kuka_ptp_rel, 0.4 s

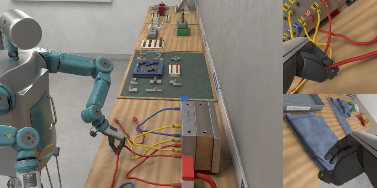R joints 41 114 -55 141 55 -79 114, 273 -505 238, 0 0 -100, 34 -94 0, 27, tips 15 26 124, 21 68 125, 4 68 125. L joints 78 33 -116 120 25 -85 119, 398 142 57, 0 0 -100, -97 -26 0, 0, tips 14 -46 123, 22 -49 125, 4 -43 124. Torso joints 402. Base. Camera 637 -1319 981, -8 91 -40, 100 9 0

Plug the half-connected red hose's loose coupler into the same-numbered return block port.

R: PTP_REL {A1 0.01, A2 0.00, A3 0.05, A4 0.09, A5 0.01, A6 -0.10, A7 0.05}
L: PTP_REL {A1 0.63, A2 1.73, A3 -0.91, A4 0.71, A5 -1.33, A6 2.46, A7 -2.00}
